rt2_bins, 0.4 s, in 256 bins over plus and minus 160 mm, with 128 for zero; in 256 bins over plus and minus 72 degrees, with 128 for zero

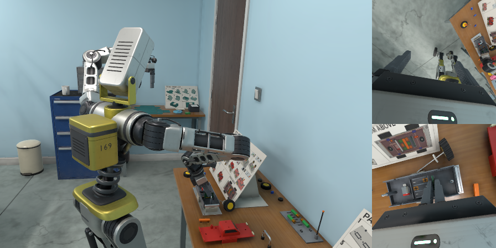R 385 -208 69, 37 -29 -88, -61 -79 0, 6. L 421 312 519, 0 0 -100, 0 -100 0, 110. Base. Camera -522 -882 721, 71 65 -27, 69 -73 4

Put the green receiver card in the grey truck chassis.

0 129 128 127 128 128 128 255 128 128 128 128 128 128 0 128 128 128
